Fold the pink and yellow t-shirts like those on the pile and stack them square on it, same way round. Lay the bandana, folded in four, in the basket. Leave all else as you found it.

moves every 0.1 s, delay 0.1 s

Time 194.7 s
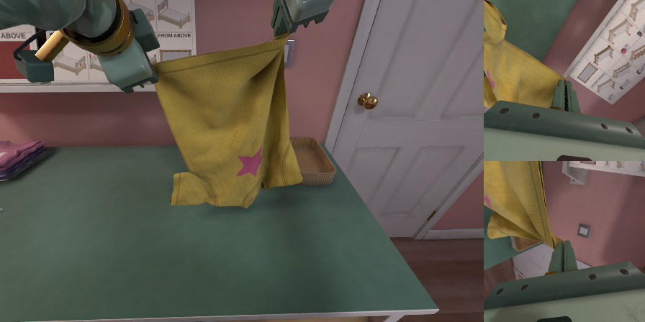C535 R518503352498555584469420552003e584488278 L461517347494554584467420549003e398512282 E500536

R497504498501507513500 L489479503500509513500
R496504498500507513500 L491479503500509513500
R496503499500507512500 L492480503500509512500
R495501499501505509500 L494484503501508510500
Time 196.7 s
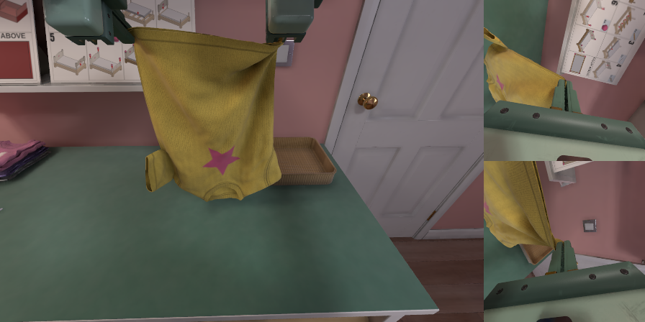C535 R515506352497553585498415553003e584490280 L456506349496553585498415553003e397511281 E500536

hold
hold
hold
hold
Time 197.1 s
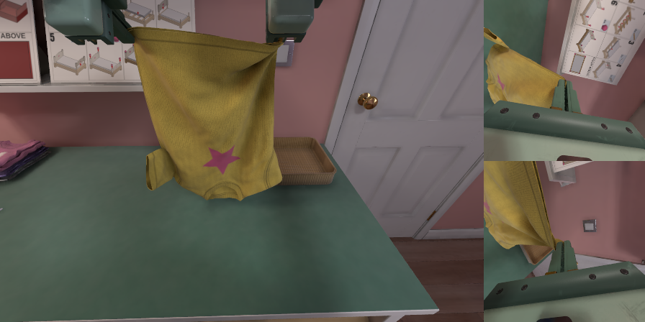C535 R515506352497553585498415553003e584490280 L456506349496553585498415553003e397511281 E500536

hold
hold
hold
hold
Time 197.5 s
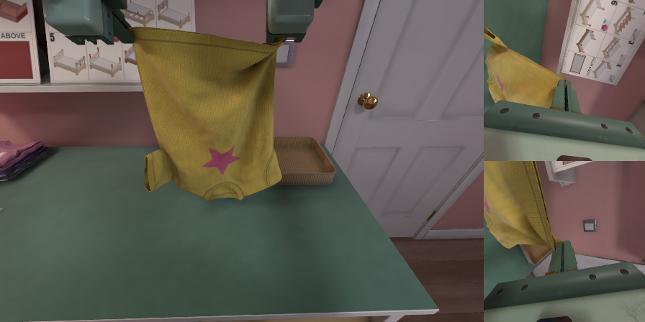C535 R515506352497553585498415553003e584490280 L456506349496553585498415553003e397511281 E500536

hold
hold
hold
hold
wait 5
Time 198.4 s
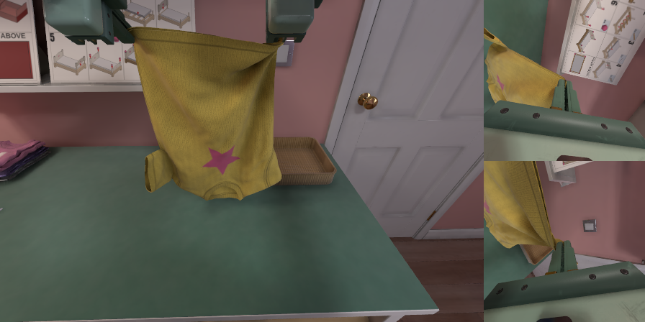C535 R515506352497553585498415553003e584490280 L456506349496553585498415553003e397511281 E500536

hold
hold
hold
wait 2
B500504500
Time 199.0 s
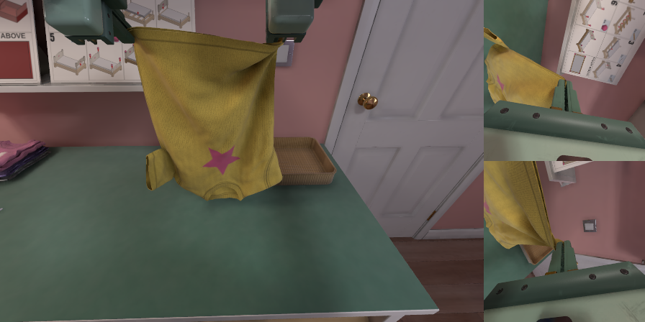C535 R515506352497553585498415553003e584490280 L456506349496553585498415553003e397511281 E500536

B500511501
B499518501
B499526502
B499533503
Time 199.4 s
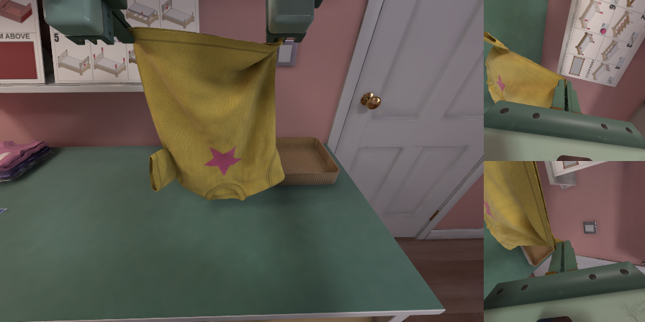C535 R515506352497553585498415553003e582490280 L456506349496553585498415553003e395511280 E500536

B499539503
B499545503
B499550503
B499554504
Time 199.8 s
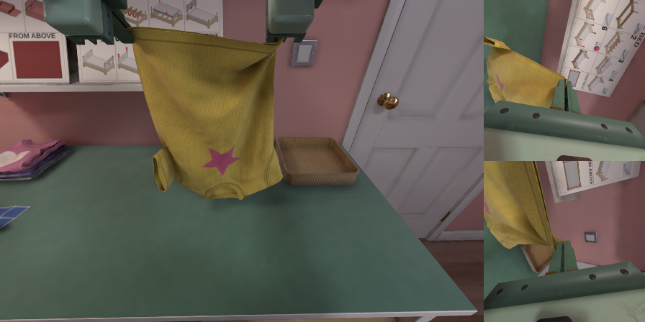C535 R515506352497553585498415553003e581490280 L456506349496553585498415553003e394511281 E500536

B499557505
B498559504
B498559504
B499558505
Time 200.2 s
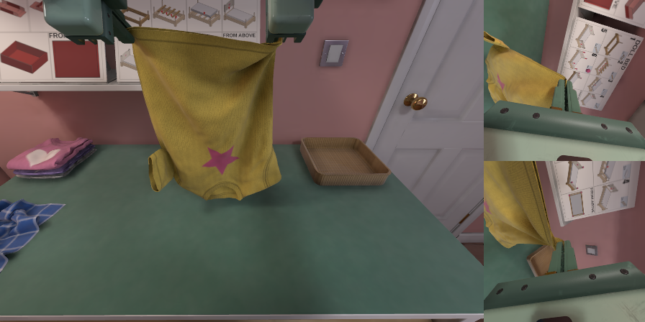C535 R515506352497553585497415553003e581490280 L456506349496553585498415553003e394511280 E500536

B499558505
B499556504
B499552504
B499547503
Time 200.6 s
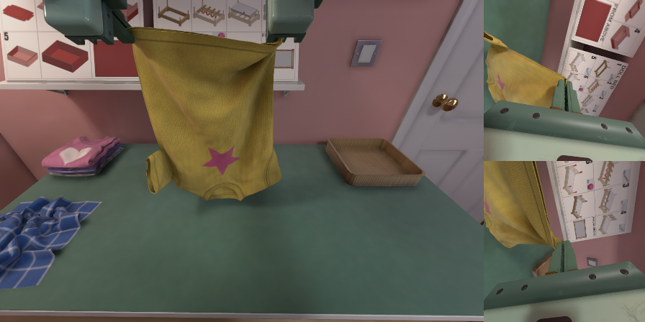C535 R515506352497553585497415553003e584490280 L456506349496553585498415553003e398511281 E500536

B499542503
B499536503
B499530502
B499523502
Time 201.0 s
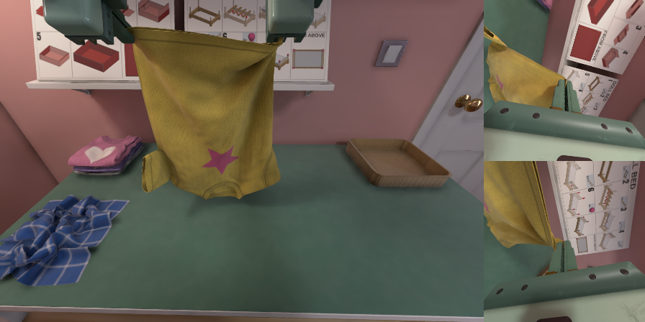C535 R515506352497553585497415553003e583490280 L456506349496553585498415553003e396511281 E500536

B499515501
hold
hold
R503499499500500501500
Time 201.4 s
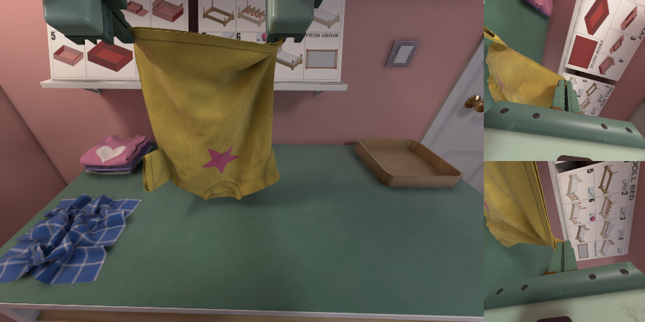C535 R515506352497553585497415553003e584490280 L456506349496553585498415553003e398511281 E500536

hold
hold
hold
hold
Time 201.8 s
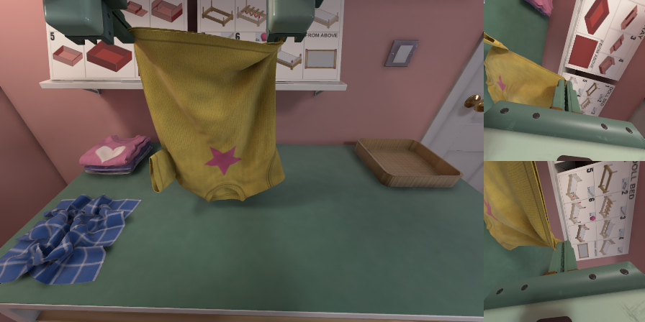C535 R516506352497553585498415553003e584490280 L456506349496553585498415553003e397511281 E500536

hold
hold
hold
hold
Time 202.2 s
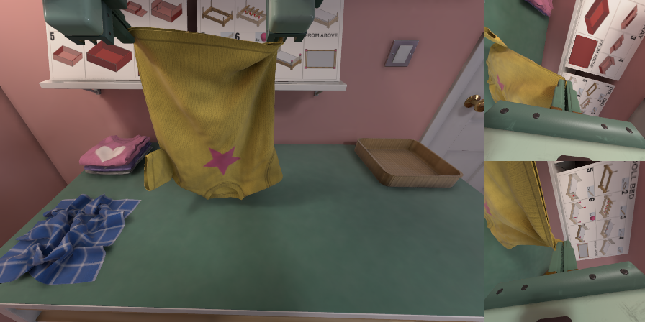C535 R516506352497553585498415553003e584490280 L456506349496553585498415553003e397511281 E500536

hold
R500499501500498498500 L500499495500499497500
R499499504501495496500 L500499489500498493500
R497499507501491494500 L501499483500497489500
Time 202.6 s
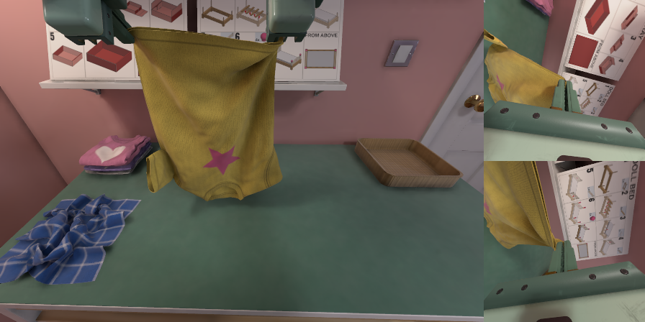C535 R515506352496553585495415553003e584490280 L456506348497553585495415553003e396511280 E500536

R495499508501489493500 L501499480499496487500
R494498508502488492500 L501499479499495486500
R493498508502488492500 L501500478499495485500
R491499507501488492500 L501500478499495485500
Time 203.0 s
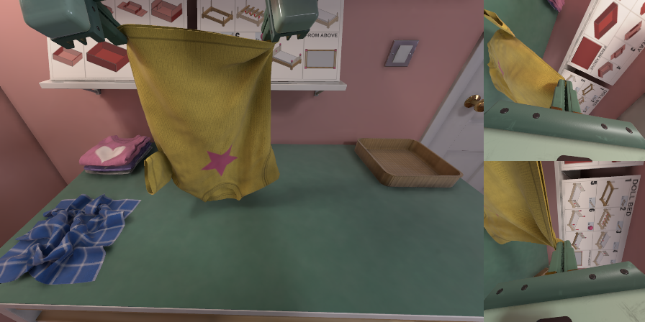C535 R513505356488552584477416549003e585492282 L456505339502553585475418552003e392509275 E500536

R490499507501488492500 L501499479499495485500
R490499506502488492500 L501499479499495485500
R490499506502489492500 L501499480499495485500
R489500505502489493500 L501499480498494486500
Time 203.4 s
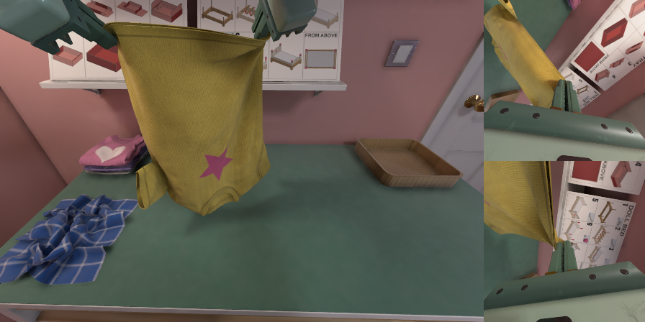C535 R509505359479553582459419542003e583494284 L456505330507553585453427550003e388508270 E500536

R487500504503489493500 L501500480497494486500
R484500504503489493500 L502500480496494486500
R482499504503490494500 L502500480496494486500
R480500503503490494500 L502500480497494486500
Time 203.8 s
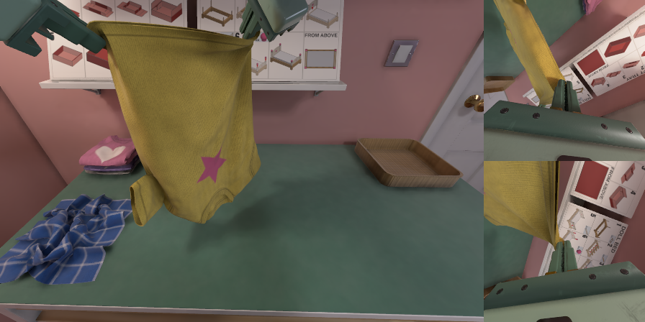C535 R503505361472553580445423532003e580495286 L457505322511555583435441547003e386506265 E500536

R479500503503489494500 L502500481497494486500
R479500503503489493500 L502500482497495486500
R479500502503489493500 L503500483496495485500
R479500500503490494500 L503500484496494485500
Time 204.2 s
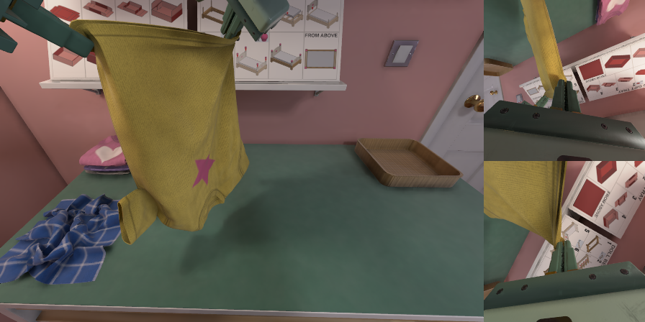C535 R493506363464553577434428519003e574497288 L458506314515555582420458543003e384505261 E500536

R480500499503490494500 L503500486496494486500
R480500499503489493500 L504500487495494487500
R480500500504489493500 L505500487494494487500
R480500499504489493500 L506501488494494487500
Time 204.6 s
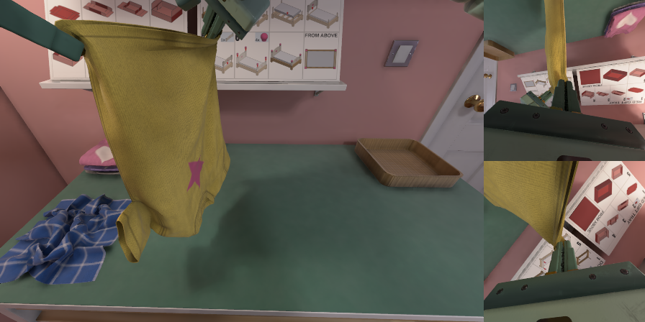C535 R483506363457553573424435503002e568498290 L460506308520558579409482536003e383503258 E500536

R480500498504489493500 L506501488495493487500
R479500498504489493500 L507500489495493487500
R478501497504489493500 L508500489494494487500
R478501497504489493500 L508500490494494487500
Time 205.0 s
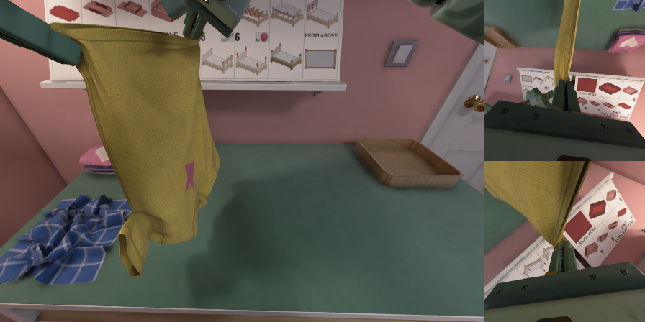C535 R474506362451555568419444486002e561499291 L463507304523560576404502527003e383501256 E500536

R479501497504490493500 L509500491494494487500
R483500497504492494500 L508500494495495489500
R488500497503494496500 L505500496497497493500
R494500498501496498500 L503500497499499496500
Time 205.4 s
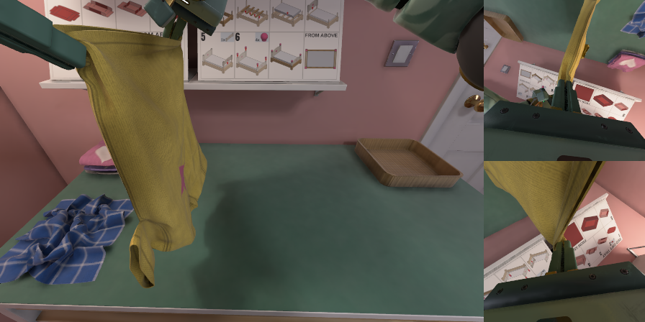C535 R467507361448556565416451474002e555500291 L466507301527562574404518519003e384500255 E500536

hold
hold
hold
hold
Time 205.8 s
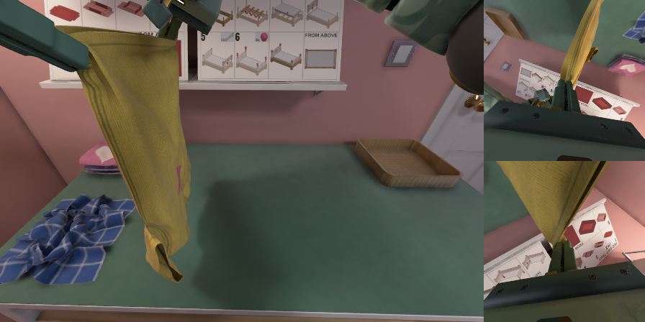C535 R466507361447556563417452472002e554500291 L466507301528561574404520519003e384500255 E500536

L500499499
hold
hold
hold
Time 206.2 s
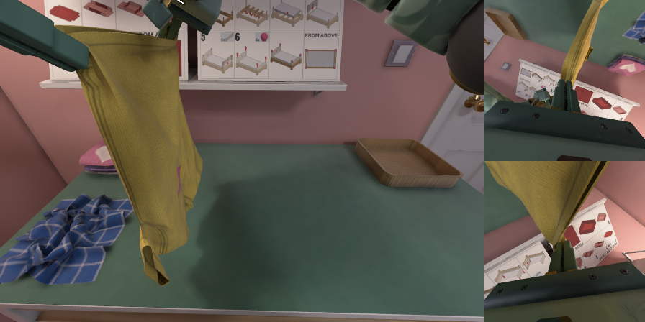C535 R466507361447556563417452472002e554500291 L466507301528561574404520519003e384500255 E500536

hold
hold
hold
hold
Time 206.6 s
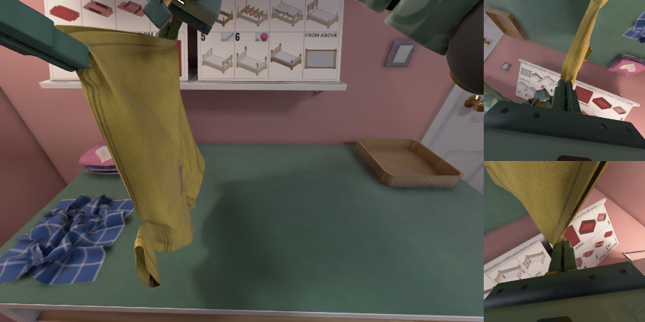C535 R466507361447556564417452472002e554500291 L466507301528561574404520519003e384500255 E500536

hold
hold
hold
hold
